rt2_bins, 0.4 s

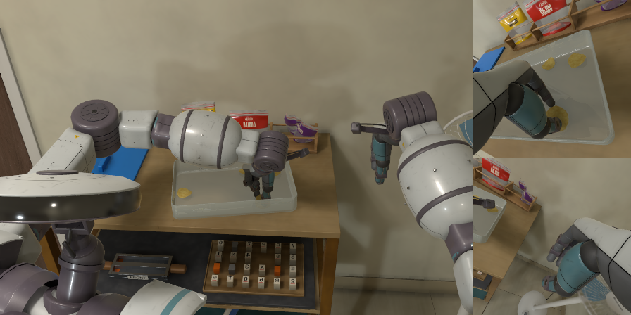R 740 -423 228, 0 0 -100, 98 20 0, 31, tips 22 32 153, 30 84 155, 6 83 154. L 778 -99 26, -4 -5 -100, -65 -76 6, 13, tips 21 -35 153, 23 -81 155, 9 -54 93. Camera -256 -485 947, 75 33 -58, 38 -93 -4

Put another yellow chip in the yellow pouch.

0 128 128 128 128 128 128 189 128 128 128 128 128 128 128 128 128 127 127 128 133 124 128 236 128 125 128 128 131 128 128 128 128
